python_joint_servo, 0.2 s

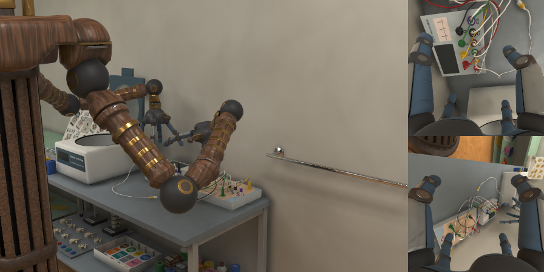R joints 85 44 -79 121 93 -96 -10, 516 -252 270, 0 71 -71, 71 49 50, 195, tips 0 -110 179, 110 0 179, 0 110 179, -110 0 179. L joints 40 62 -76 92 61 -103 83, 732 210 194, 0 0 -100, -78 -62 0, 168, tips 0 93 185, 124 0 174, 0 -94 184, -121 0 176. Torso joints 431. Base. Camera -650 -1413 755, 71 66 -24, 68 -73 -1
right.servo_j([1.481, 0.777, -1.375, 2.109, 1.626, -1.684, -0.177])
right.gripper.move(0.195)
right.move_thumb(0.000, -0.110, 0.179)
right.move_index(0.110, 0.000, 0.179)
right.move_middle(0.000, 0.110, 0.179)
right.move_ring(-0.110, 0.000, 0.179)
left.servo_j([0.707, 1.078, -1.328, 1.599, 1.068, -1.791, 1.444])
left.gripper.move(0.168)
left.move_thumb(0.000, 0.093, 0.185)
left.move_index(0.124, 0.000, 0.174)
left.move_middle(0.000, -0.094, 0.184)
left.move_ring(-0.121, 0.000, 0.176)
torso.move(0.431)
base.move(0.000, 0.000, 0.000)

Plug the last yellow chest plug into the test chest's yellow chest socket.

right.move_ring(-0.109, 0.000, 0.179)
left.gripper.move(0.195)
left.move_thumb(0.000, 0.110, 0.179)
left.move_index(0.144, 0.000, 0.159)
left.move_middle(0.000, -0.110, 0.179)
left.move_ring(-0.139, 0.000, 0.164)
